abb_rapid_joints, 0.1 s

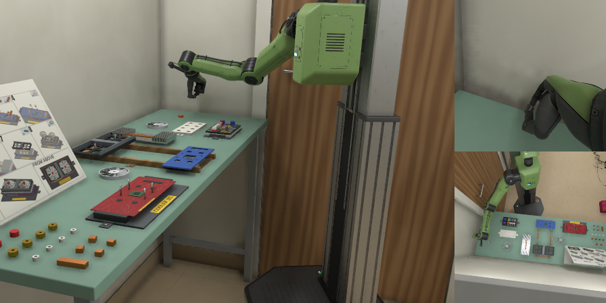R joints 26 50 67 -102 100, 419 -664 74, 6 -16 -98, -56 -82 11, 6, tips 18 32 107, 18 60 108, 6 45 63, -10 43 56. Torso joints 666. Base. Camera 525 1481 454, -12 -95 -28, -99 11 3
MoveAbsJ [25.7,50.1,66.5,-101.6,99.8], vmax, fine, tool0;
g_MoveTo 5.8;
Set_thumb [18.1,31.8,106.7];
Set_index [18.0,60.0,108.2];
Set_middle [6.5,45.3,62.7];
Set_ring [-9.9,43.3,55.6];
Set_torso [666.4];
Set_base [0.0,0.0,0.0];

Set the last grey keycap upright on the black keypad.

MoveAbsJ [25.6,49.8,65.9,-100.9,100.0], vmax, fine, tool0;
g_MoveTo 0.0;
Set_thumb [18.0,37.8,103.3];
Set_index [19.4,52.1,104.0];
Set_middle [6.5,45.4,62.8];
Set_ring [-9.9,43.4,55.6];
Set_torso [692.4];
Set_base [-0.2,0.0,0.0];
